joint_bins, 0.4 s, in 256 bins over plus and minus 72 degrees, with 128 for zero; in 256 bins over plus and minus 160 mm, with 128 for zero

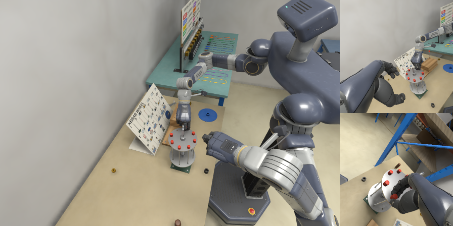R joints 35 74 -89 94 95 -59 -36, 432 -3 995, 1 3 -100, 0 100 3, 7, tips 15 34 124, 23 57 125, 6 56 125, -10 43 56, -22 42 51. L joints 90 71 -40 108 120 -97 -4, 333 292 1237, 0 -42 -91, -79 55 -25, 50, tips 14 -14 124, 24 -79 126, 6 -80 125, -10 -40 66, -21 -39 60. Torso joints 645. Base. Camera 460 648 1753, 6 -71 -71, -100 -5 -4

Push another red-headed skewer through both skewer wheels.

128 126 127 127 127 129 127 0 128 128 128 128 128 128 128 128 128 128 128 128 128 128 128 128 128 128 128 128 128 128 133 128 128 128 128 128 128 128 128 128 128 128 128 128 128 128 128 128 128 128
